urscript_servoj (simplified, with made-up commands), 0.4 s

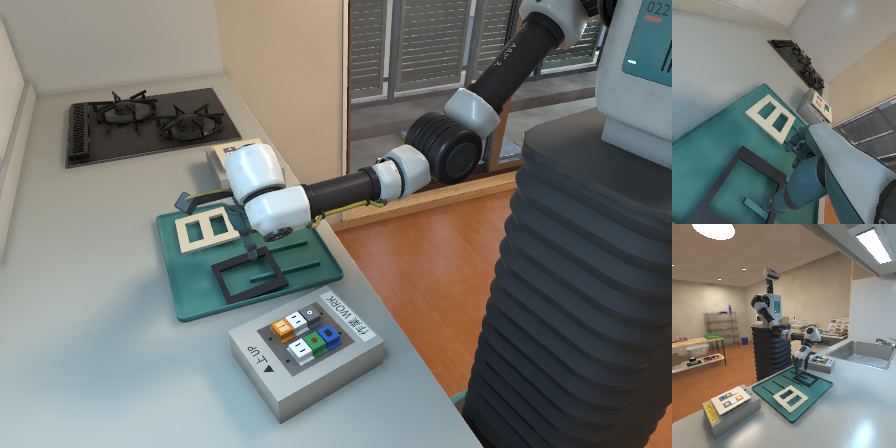R joints 40 2 51 -39 -96 88, 540 -361 73, -9 -4 -99, -5 -100 5, 46, tips 15 4 126, 15 86 121, 6 43 75, -10 40 66, -21 39 59. Torso joints 439. Base. Camera 768 357 616, -42 -71 -57, -86 51 0
servoj([0.6929, 0.0298, 0.8934, -0.6743, -1.6721, 1.5364])
rq_move(132)
set_thumb([0.015, 0.004, 0.126])
set_index([0.015, 0.086, 0.121])
set_middle([0.006, 0.043, 0.075])
set_ring([-0.010, 0.040, 0.066])
set_little([-0.021, 0.039, 0.059])
set_torso([0.439])
set_base([0.000, 0.000, 0.0000])

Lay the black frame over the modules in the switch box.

servoj([0.7191, 0.0522, 0.7784, -0.6579, -1.5923, 1.5881])
rq_move(174)
set_thumb([0.015, 0.014, 0.110])
set_index([0.016, 0.074, 0.107])
set_base([0.000, 0.000, 0.0002])
